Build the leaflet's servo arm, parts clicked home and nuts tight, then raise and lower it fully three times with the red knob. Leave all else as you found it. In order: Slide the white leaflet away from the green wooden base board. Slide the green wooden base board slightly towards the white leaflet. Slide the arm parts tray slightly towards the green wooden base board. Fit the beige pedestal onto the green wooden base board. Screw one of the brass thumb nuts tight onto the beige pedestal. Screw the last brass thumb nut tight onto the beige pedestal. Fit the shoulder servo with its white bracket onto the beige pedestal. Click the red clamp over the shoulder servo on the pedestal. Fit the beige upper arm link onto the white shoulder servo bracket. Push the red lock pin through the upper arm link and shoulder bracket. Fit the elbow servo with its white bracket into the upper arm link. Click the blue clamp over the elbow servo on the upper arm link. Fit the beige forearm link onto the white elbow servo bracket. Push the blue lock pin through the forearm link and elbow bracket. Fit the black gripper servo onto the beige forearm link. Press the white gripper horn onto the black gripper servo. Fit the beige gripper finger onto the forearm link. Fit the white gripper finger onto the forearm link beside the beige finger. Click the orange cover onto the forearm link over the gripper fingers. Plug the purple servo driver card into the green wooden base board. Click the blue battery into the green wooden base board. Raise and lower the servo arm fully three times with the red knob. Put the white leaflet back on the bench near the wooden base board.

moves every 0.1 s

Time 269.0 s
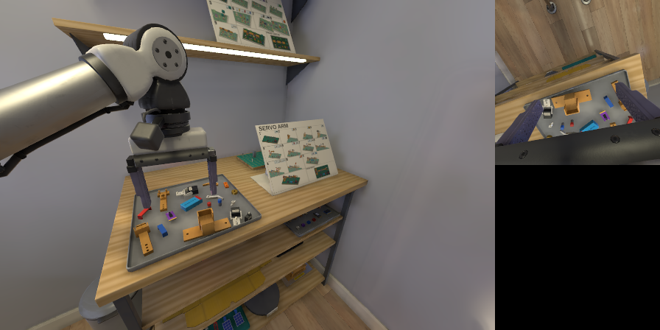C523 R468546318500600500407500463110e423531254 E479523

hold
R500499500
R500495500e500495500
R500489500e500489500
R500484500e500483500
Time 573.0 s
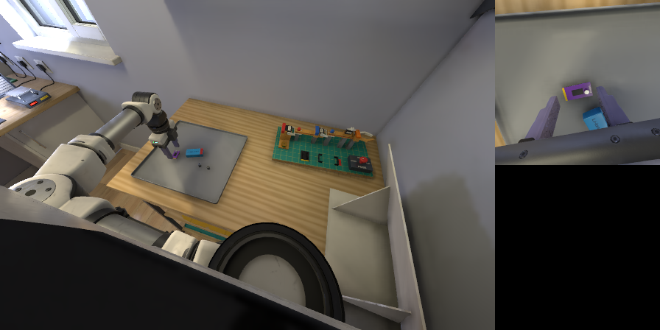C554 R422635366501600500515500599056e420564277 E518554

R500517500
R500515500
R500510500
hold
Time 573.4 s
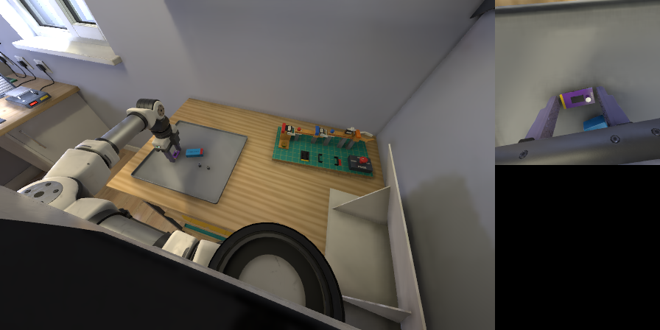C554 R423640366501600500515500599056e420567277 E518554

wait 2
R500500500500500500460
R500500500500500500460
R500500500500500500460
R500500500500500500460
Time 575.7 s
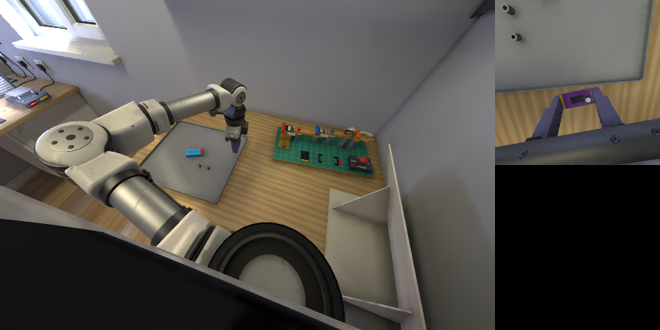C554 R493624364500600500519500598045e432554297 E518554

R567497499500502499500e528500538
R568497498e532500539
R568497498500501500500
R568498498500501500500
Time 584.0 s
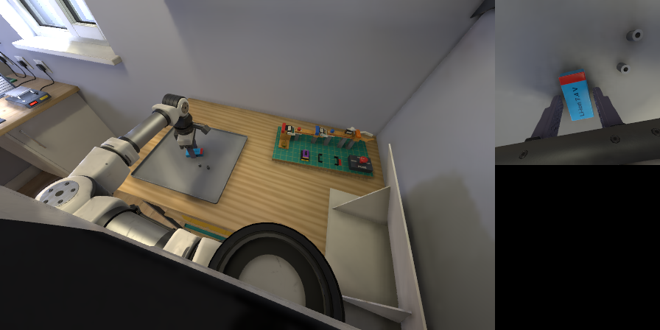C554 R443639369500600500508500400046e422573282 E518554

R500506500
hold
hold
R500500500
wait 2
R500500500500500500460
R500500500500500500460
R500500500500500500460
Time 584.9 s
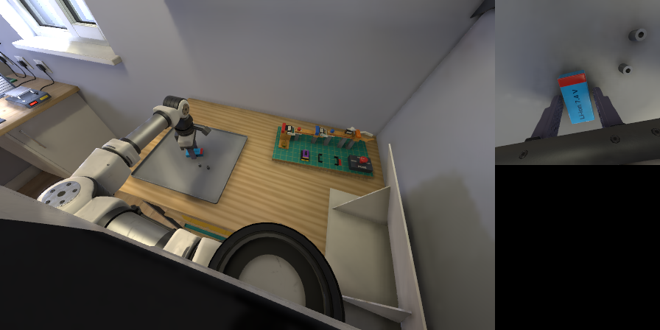C554 R443640368500600500508500400046e422574282 E518554

hold
R500500500500500500462
hold
R501497500
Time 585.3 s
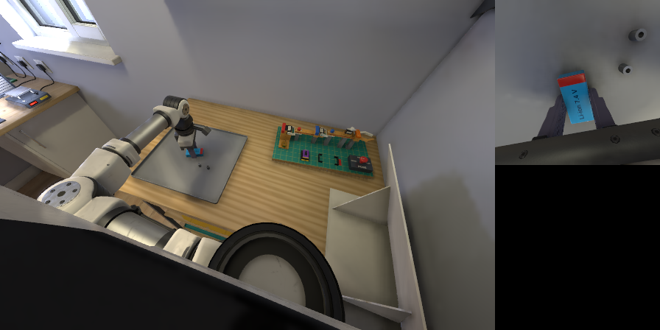C554 R443640368500600500508500400034e422574282 E518554

R502490500
R511484499
R524481498500502500500
R541481497499503500500e504494510
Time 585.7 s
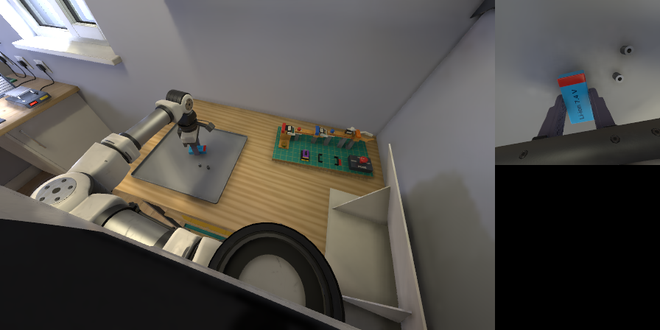C554 R449634368500600500506500400034e422571282 E518554

R555483496499504500500
R564487495500504500500
R567490495500504500500
R568492495500504499500
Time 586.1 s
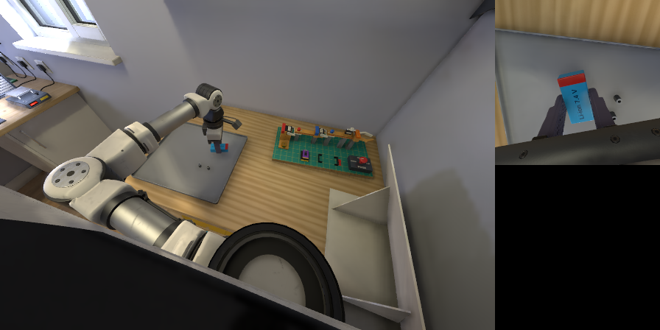C554 R475629366500600499501499400034e425569290 E518554

R568494495500504499500
R568495494500504500500
R568495494500504500500
R568494494500505499500
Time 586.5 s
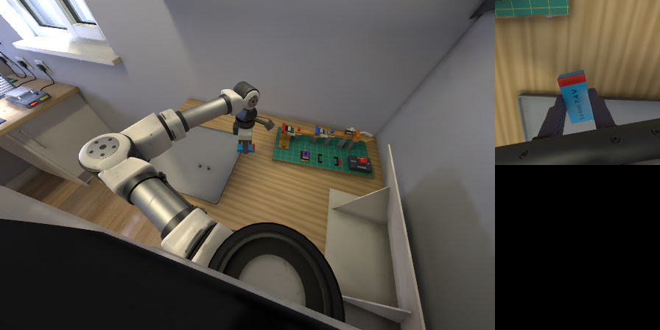C554 R502627364500600499495499400034e434566303 E518554

R568494495500505499500
R568494495500504499500
R568495495500504500500
R567494494500504500500e544501536
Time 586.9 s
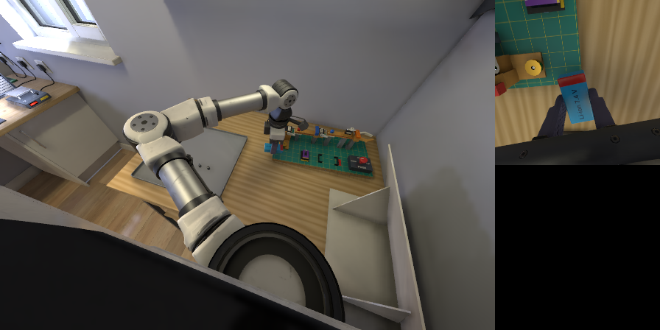C554 R530625361500600499489499401034e448564318 E518554

R568494494500505500500e548499534
R567495494500504499500e549498530
R568495494501504499500e552496527
R567498495501504499500e555499524
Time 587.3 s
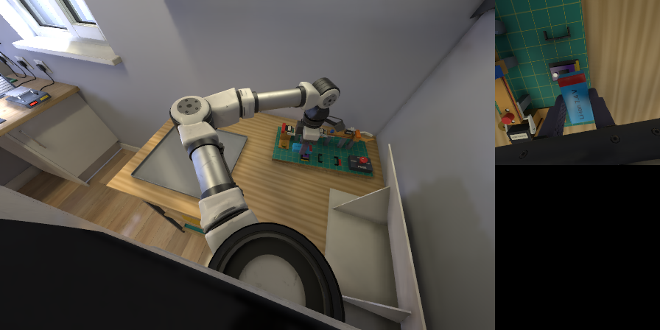C554 R557622359500600499483499401034e469564331 E518554

R566504495500505500500e557504521
R560512495500504500500e553506516
R551518495500503500500e545509511
R537520497501502499500
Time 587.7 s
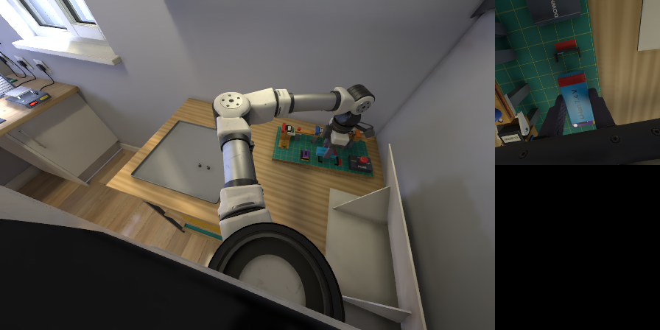C554 R580627357499600499478499402034e491565338 E518554

R522520499
R510515500500501499500
R503507500
hold
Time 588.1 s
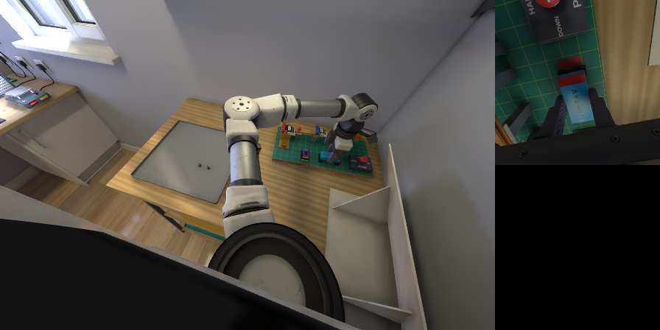C554 R584632357500600499477499403034e496569339 E518554

hold
R500500500
hold
R500500500500500501500
R500501500501501501500
R500502500
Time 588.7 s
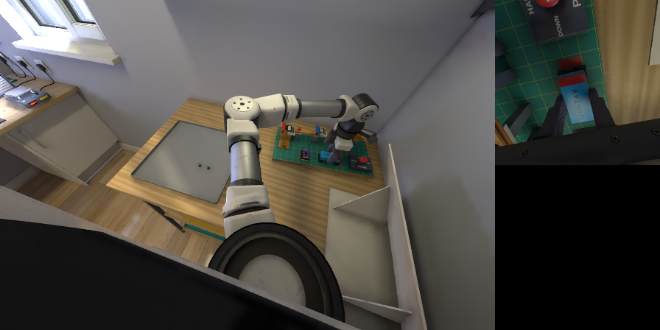C554 R584633357500600500476500403034e497568339 E518554

R500503500
R500503500
R500504500
R500505500
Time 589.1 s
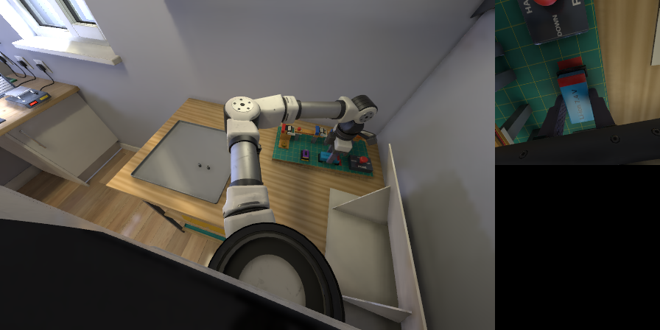C554 R584634357500600500476500403034e497569340 E518554

R500508500
R500509500
hold
R500506501
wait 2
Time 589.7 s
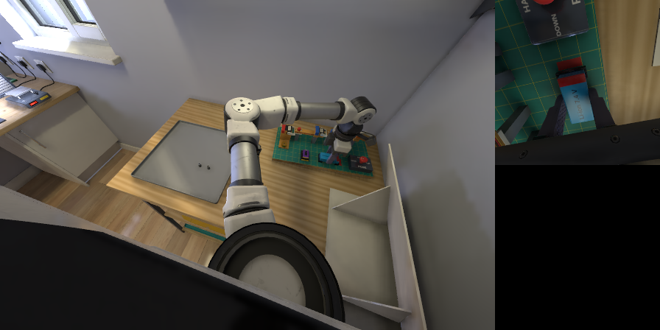C554 R585635357500600500476500403034e497570340 E518554

R500509500
R500511500
R500512500
R500510500
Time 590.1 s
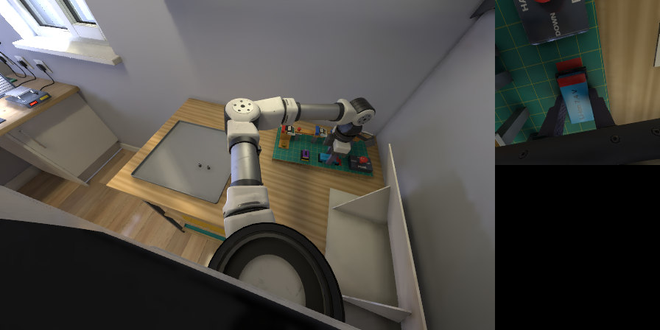C554 R585636357500600500476500403034e497570340 E518554

R500512500
R500513500
hold
R500512500
R500507500
R500503500
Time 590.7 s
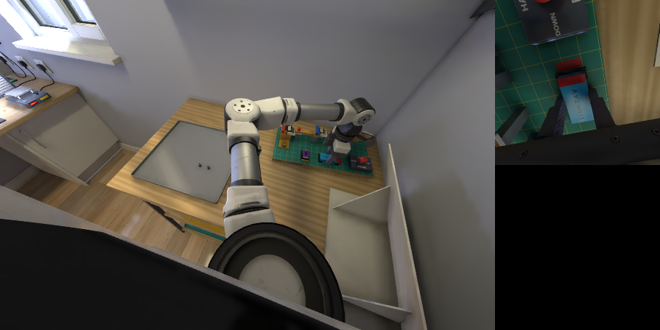C554 R585636357500600500476500403034e497570340 E518554

R500500500
R500499500
R500498500
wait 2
R500498500500500501510
R500498500500500501509
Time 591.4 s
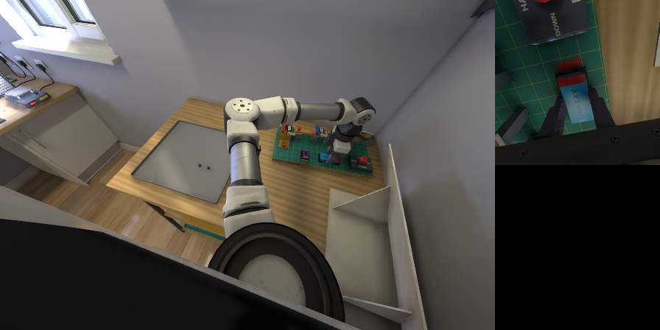C554 R584636357500600500476499403034e497570339 E518554

hold
hold
hold
hold
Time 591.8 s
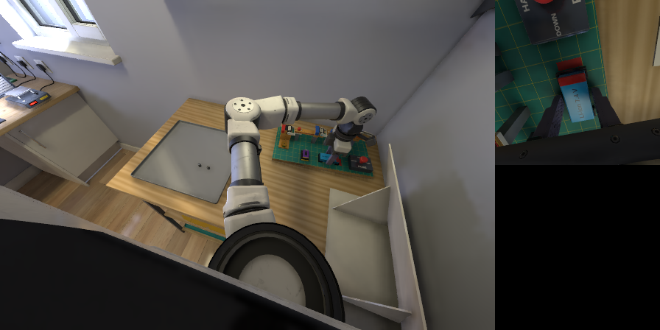C554 R584635357499600500476500403043e497569340 E518554

R500498500
R500492500
R502484499500496500500
R507477498500487500500
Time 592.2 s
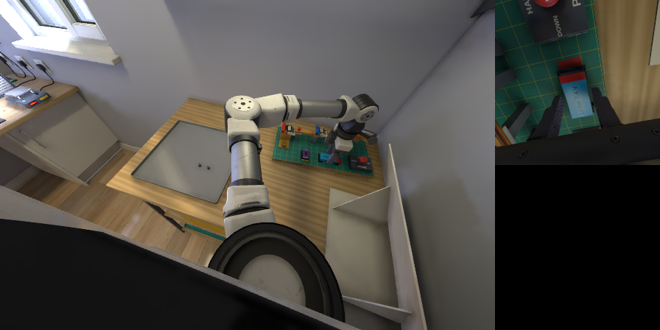C554 R584632357499600500478499402043e497568339 E518554

R513476497501476499500
R517479496501466499500
R519484495501460500500
R520486495501458500500
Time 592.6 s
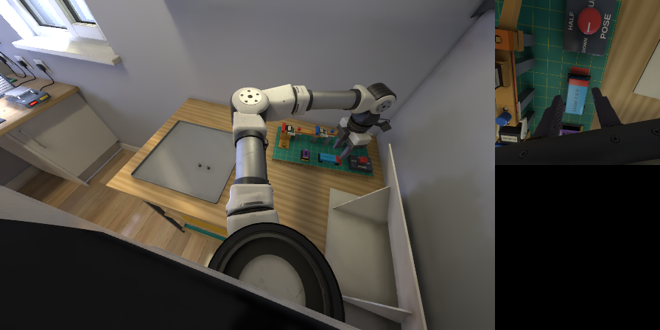C554 R591623355499600500521500402043e503562339 E518554

R521488495501458500500
R520489495501458499500
R521491494501459499500e520496499
R520494495502459499500
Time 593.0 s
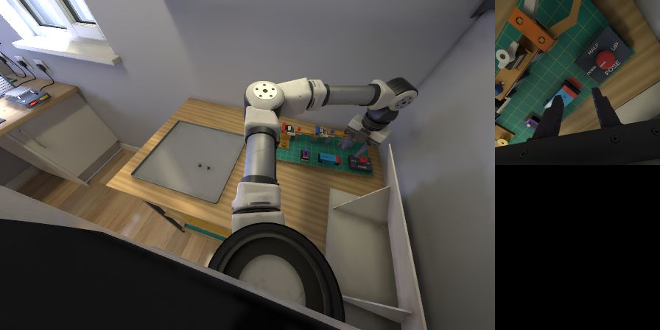C554 R599619353499600501572502430043e511559339 E518554

R520497495502458499500
R520499495502458499500
R521501495501458498500
R520503495501458498500
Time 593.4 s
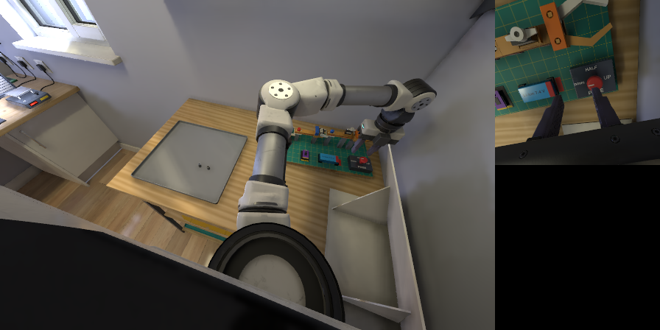C554 R607619351499600503598502482043e519558338 E518554

R518506496501462498500
R515509496501469499500
R510509498501479499500
R505505499500490500500
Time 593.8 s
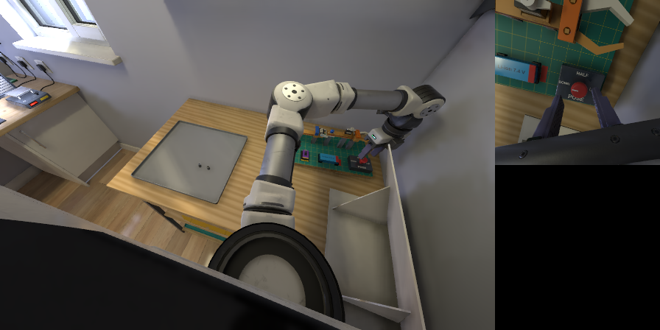C554 R613622350499600503596500526043e525558337 E518554

hold
R500500500500500500500
hold
hold
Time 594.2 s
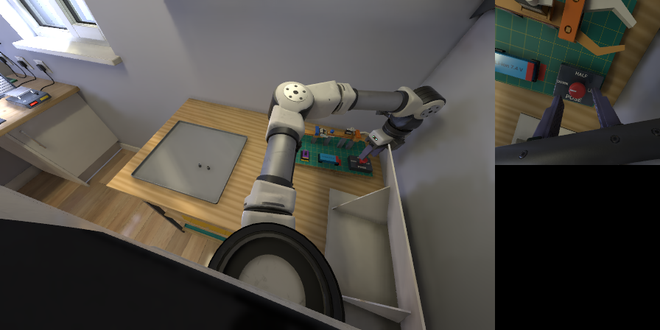C554 R614622350499600503596500529043e526558336 E518554

R500506500500500500496
R500512500
R500516500
R500515500
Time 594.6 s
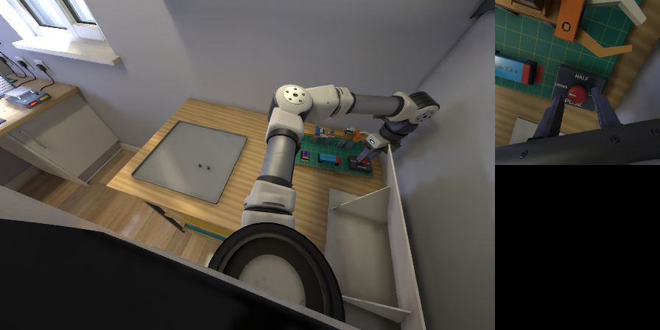C554 R614627350499600503596500529039e526560337 E518554

R500509500
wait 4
R500500500500500500495
hold
R500501500500500500495
hold
